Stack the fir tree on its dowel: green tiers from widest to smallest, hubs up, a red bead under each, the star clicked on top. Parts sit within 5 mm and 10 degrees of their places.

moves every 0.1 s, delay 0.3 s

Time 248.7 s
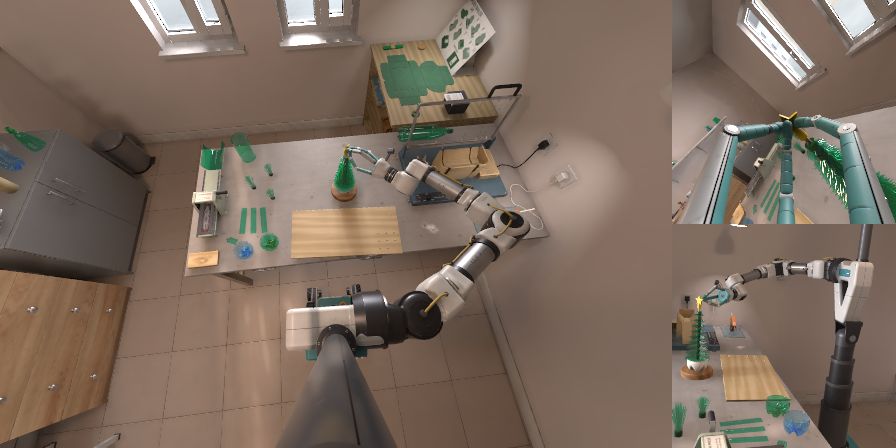C567 R511696419421504561519597518011t500497698i517514700m510499691e621656312

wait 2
R499500499
R499502499
R499504499
R498505499
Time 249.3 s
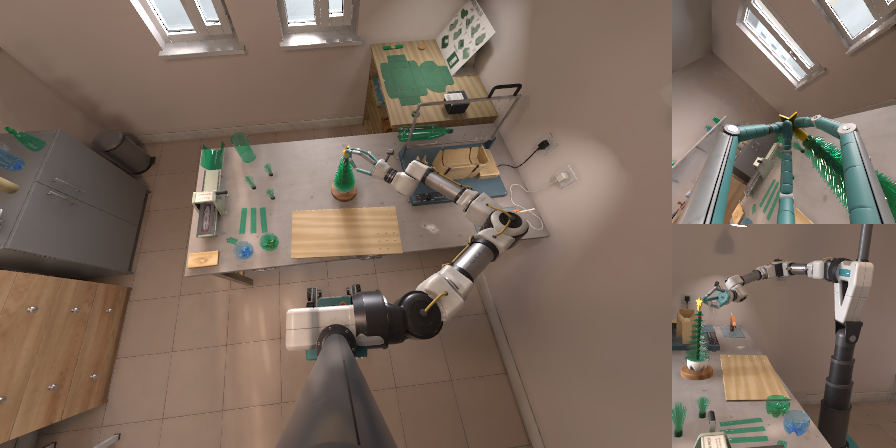C567 R511697419421504561519597518011t500497698i517514700m510499691e621657312

R498506498
R499507498
R499508498t500513494i481486492m496498501
R499509499t500517493i477485490m500496499
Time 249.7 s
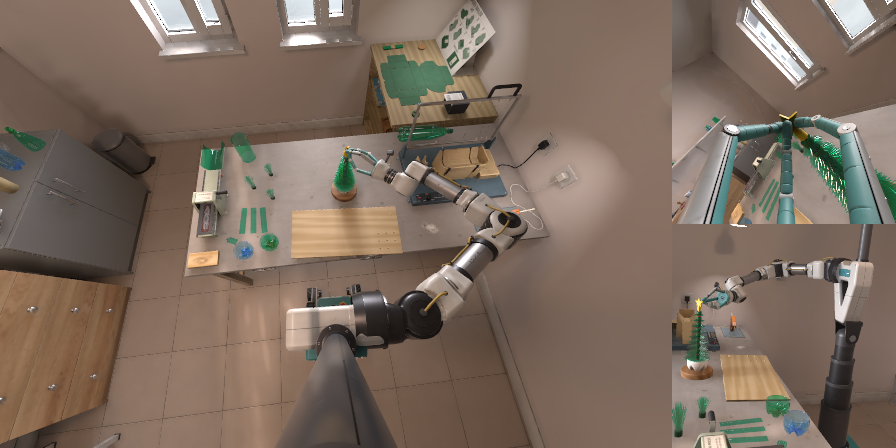C567 R511698419421504561519597518011t500496698i517513700m509499691e621658312

R498510499499500499500t500521491i474484488m504495497
R499511499t500524490i470483487m506494496
R499499499500500500500t500528487i466481483m509492493
R498499499499500499500m507495495
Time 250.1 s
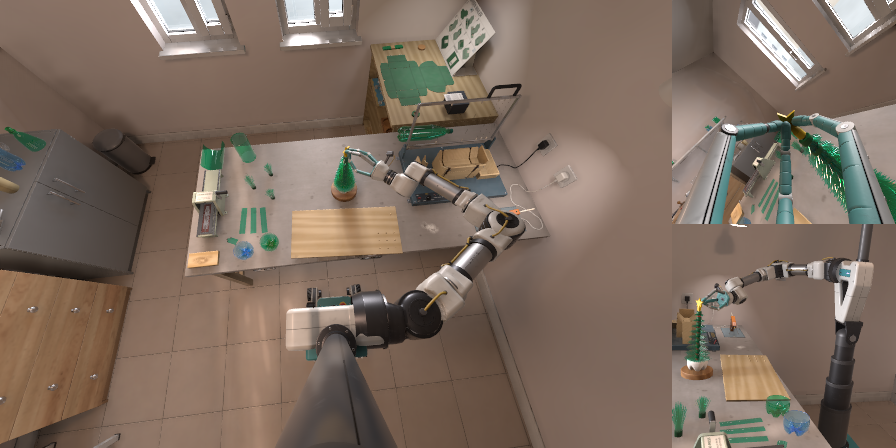C567 R511699419421503561518597518011t500493699i518510700m508498691e620659313

Rm504497498
Rm500500501
hold
hold
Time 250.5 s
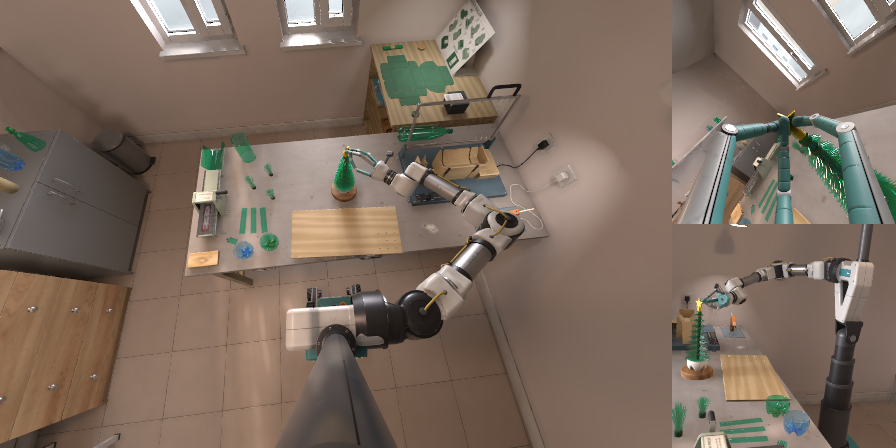C567 R511699419421503561518597519018t500494698i517512699m517490685e620659313

R499498498
R499495498
R499495498
R499496498
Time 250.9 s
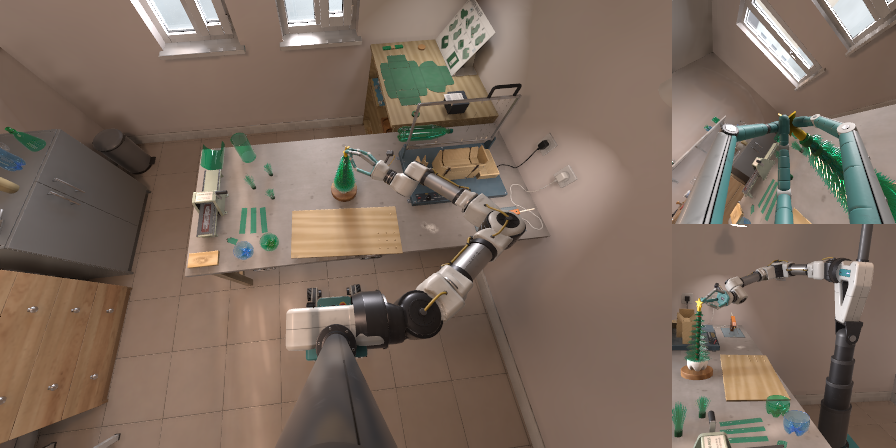C567 R511699419421504561519597518018t500495698i517512699m517490686e621658313

hold
hold
Rt500522489i467475484
R499499498t500511494i476480489m490505505
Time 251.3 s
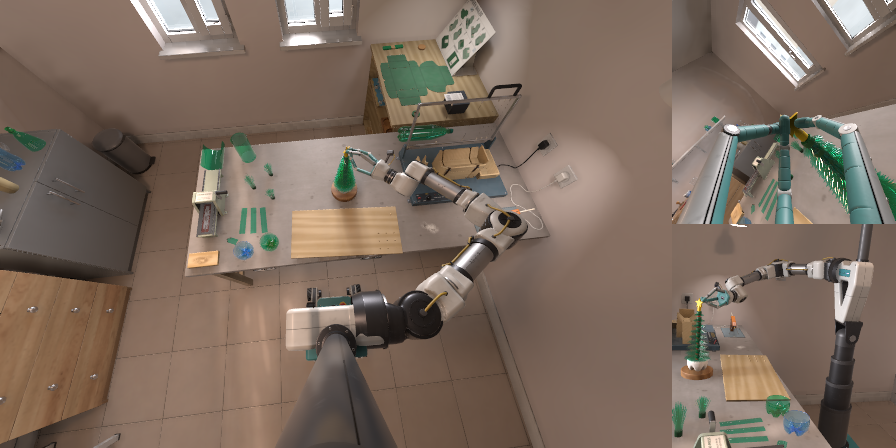C567 R511698419421505561519597518017t500498697i517516699m517491686e621657312

Rt500490500i493491497m472515511
Rt500475502i506498500m460522513
R498498498500500500500t500473503i508500501m462519512
R498498498i512502501
Rt500495501i508502501
Ri505501500
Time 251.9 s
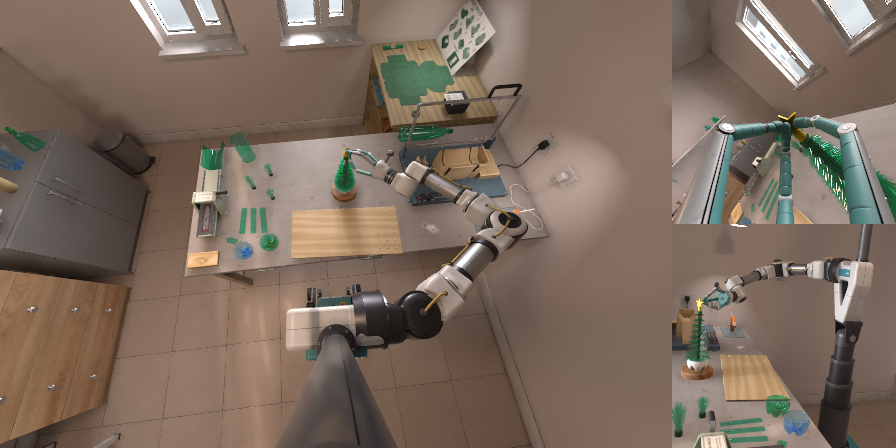C567 R511698419421505561519597517025t500481698i518514699m487508697e621657312

Rt500501500i499500500
hold
hold
hold
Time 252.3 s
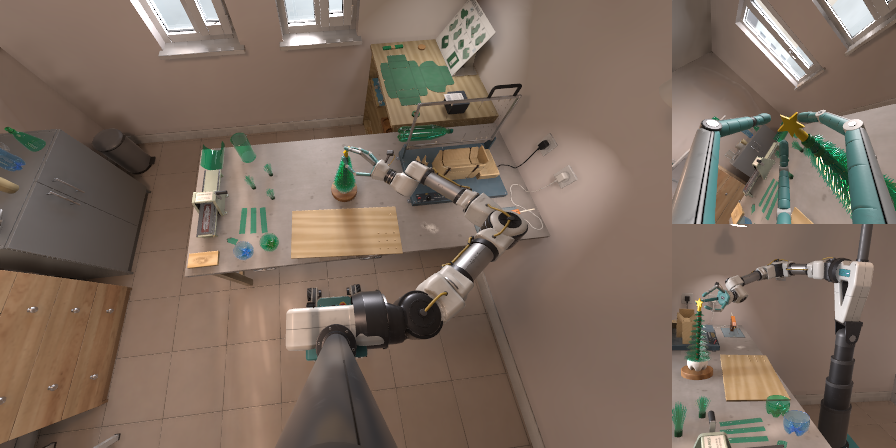C567 R511698419421505561519597517046t500471700i527515700m475514700e621657312

Ri499500500
R499499498
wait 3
R506498493
R514497487
R522495481
R527493477
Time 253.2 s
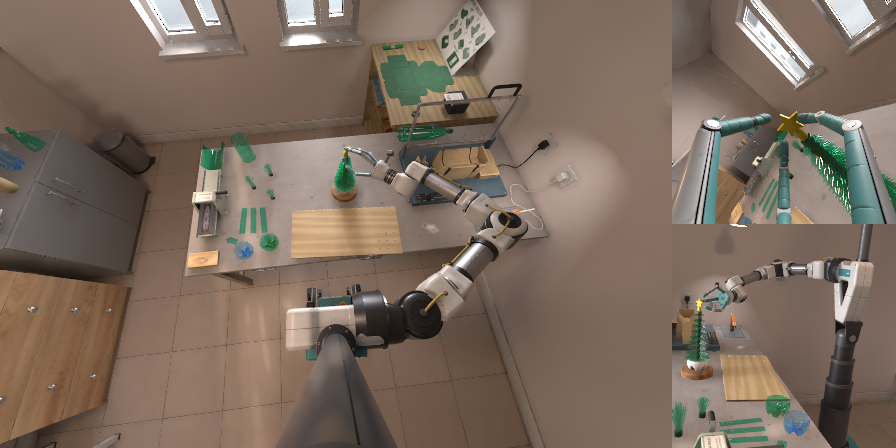C567 R511698419421505561519597517045t500471700i525515700m475514700e621657312

R535490472
R541488466
R546486462
R546486462
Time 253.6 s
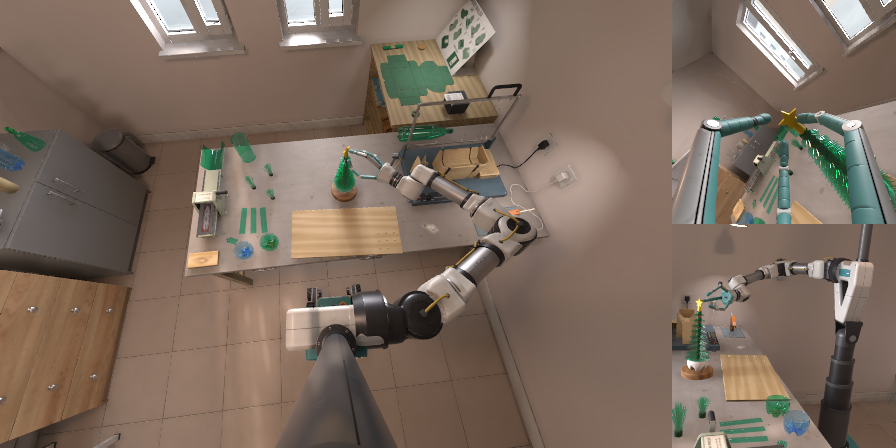C567 R518697414421505562519597517045t500471700i525515700m475514700e626655306

R539488468
R530491475
R517494484
hold
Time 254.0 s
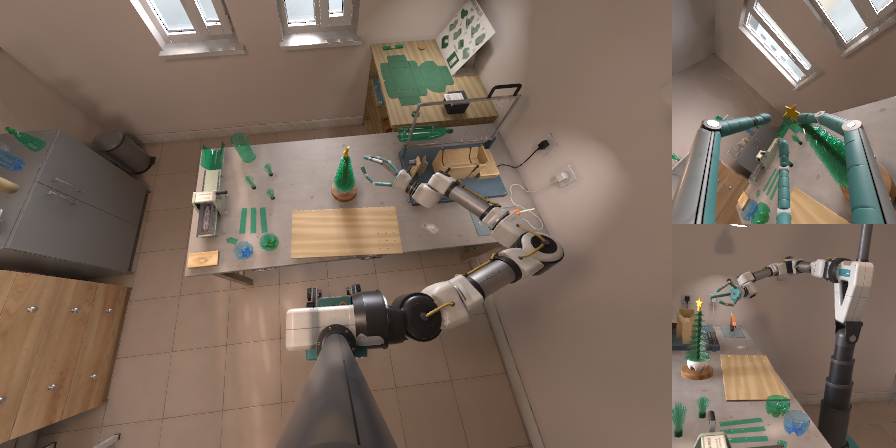C567 R534693401421505562519597517045t500471700i525515700m475514700e636650286

hold
hold
hold
hold
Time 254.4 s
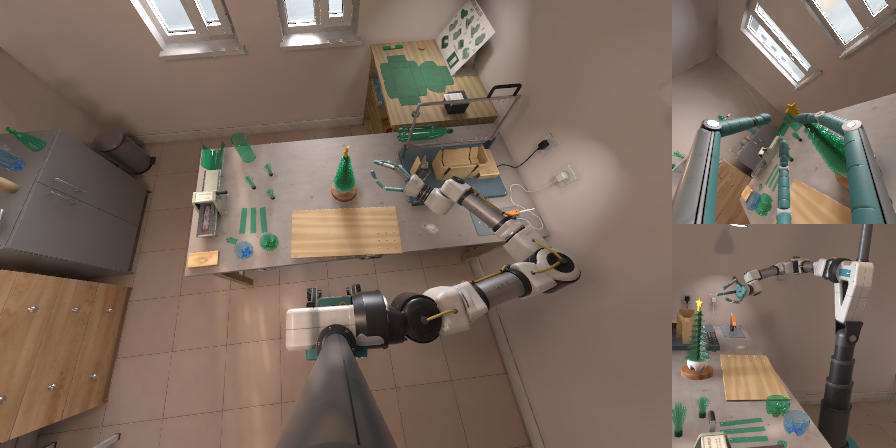C567 R540691396421505561519597517045t500471700i525515700m475514700e637650280

R499498499
R499497500
hold
hold
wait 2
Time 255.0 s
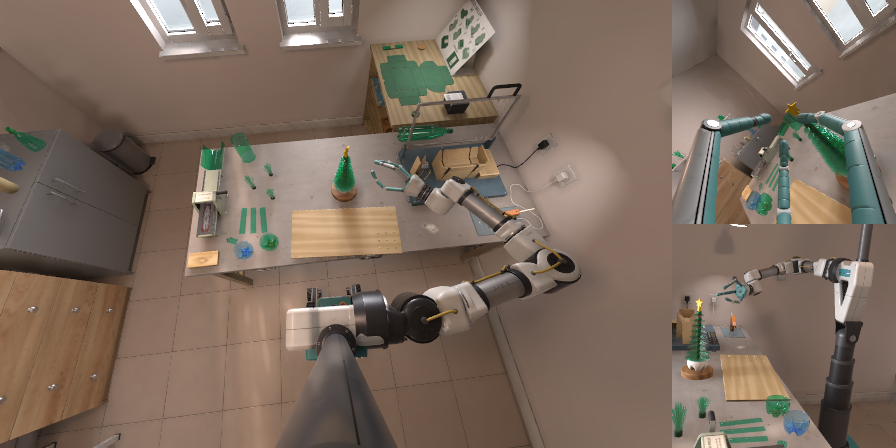C567 R540691396421505561519597517045t500471700i525515700m475514700e637650280

hold
hold
hold
hold
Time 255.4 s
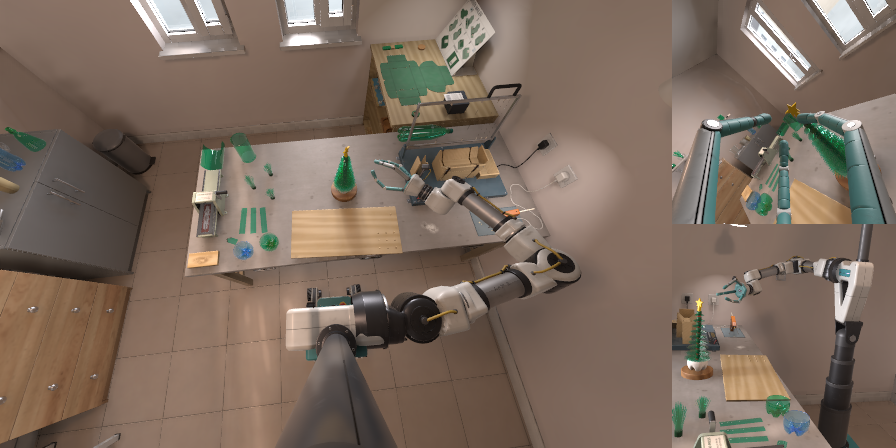C567 R540691396421505561519597517045t500471700i525515700m475514700e637650280

hold
hold
hold
hold
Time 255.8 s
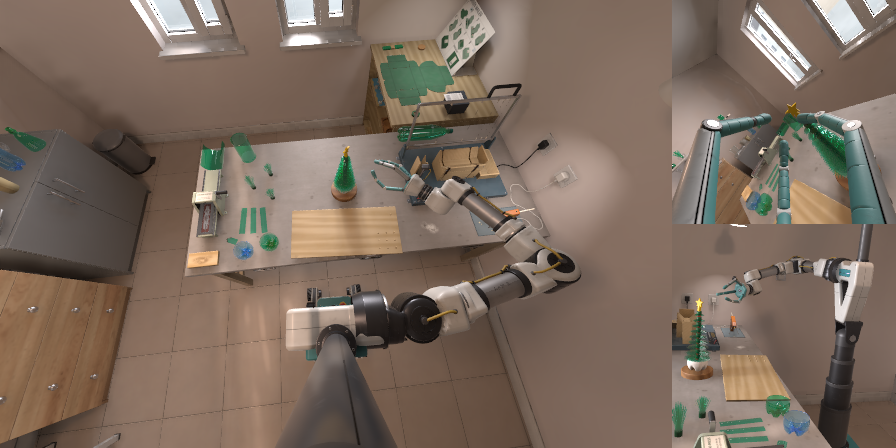C567 R540691396421505561519597517045t500471700i525515700m475514700e637650280

done
